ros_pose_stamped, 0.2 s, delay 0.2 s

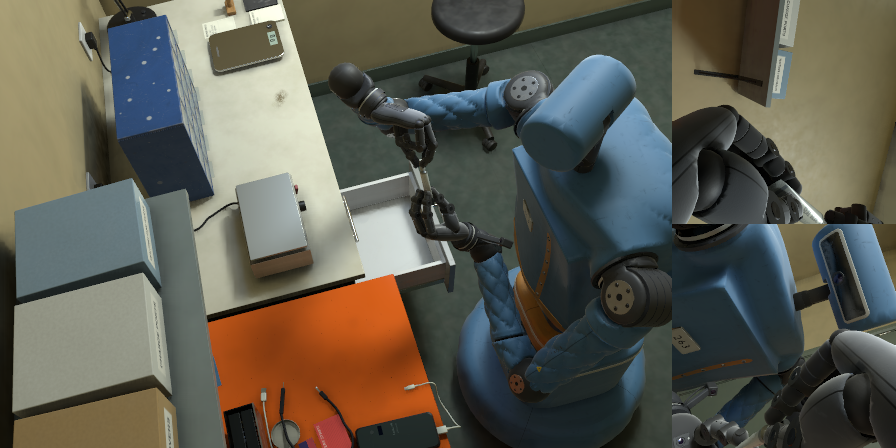R 381 -140 810, -6 66 -75, -85 36 39, 0, tips 17 36 124, 24 51 125, 6 53 124, -13 42 59. L 378 -90 750, 12 -57 81, -92 -36 -12, 0, tips 17 -39 123, 24 -55 124, 6 -57 124, -13 -51 121. Camera 645 697 1946, -4 -54 -84, -97 23 -10
right_pose: {position: {x: 0.3807, y: -0.1404, z: 0.8099}, orientation: {x: -0.466, y: 0.810, z: 0.324, w: 0.148}}
right_gripper: {position: 0.0000}
right_thumb: {thumb_x: 0.0166, thumb_y: 0.0361, thumb_z: 0.1235}
right_index: {index_x: 0.0238, index_y: 0.0506, index_z: 0.1245}
right_middle: {middle_x: 0.0056, middle_y: 0.0530, middle_z: 0.1239}
right_ring: {ring_x: -0.0134, ring_y: 0.0416, ring_z: 0.0588}
left_pose: {position: {x: 0.3779, y: -0.0896, z: 0.7495}, orientation: {x: 0.218, y: -0.216, z: 0.796, w: 0.522}}
left_gripper: {position: 0.0004}
left_thumb: {thumb_x: 0.0168, thumb_y: -0.0388, thumb_z: 0.1231}
left_index: {index_x: 0.0242, index_y: -0.0546, index_z: 0.1244}
left_middle: {middle_x: 0.0056, middle_y: -0.0566, middle_z: 0.1237}
left_ring: {ring_x: -0.0130, ring_y: -0.0514, ring_z: 0.1212}

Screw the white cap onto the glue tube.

right_pose: {position: {x: 0.3923, y: -0.1380, z: 0.8117}, orientation: {x: -0.466, y: 0.810, z: 0.324, w: 0.149}}
right_thumb: {thumb_x: 0.0174, thumb_y: 0.0406, thumb_z: 0.1224}
right_index: {index_x: 0.0239, index_y: 0.0483, index_z: 0.1232}
right_middle: {middle_x: 0.0056, middle_y: 0.0520, middle_z: 0.1236}
right_ring: {ring_x: -0.0135, ring_y: 0.0415, ring_z: 0.0589}
left_pose: {position: {x: 0.3898, y: -0.0875, z: 0.7531}, orientation: {x: 0.217, y: -0.215, z: 0.796, w: 0.522}}
left_gripper: {position: 0.0000}
left_thumb: {thumb_x: 0.0194, thumb_y: -0.0607, thumb_z: 0.1142}
left_index: {index_x: 0.0232, index_y: -0.0402, index_z: 0.1180}
left_middle: {middle_x: 0.0056, middle_y: -0.0485, middle_z: 0.1196}
left_ring: {ring_x: -0.0128, ring_y: -0.0518, ring_z: 0.1212}
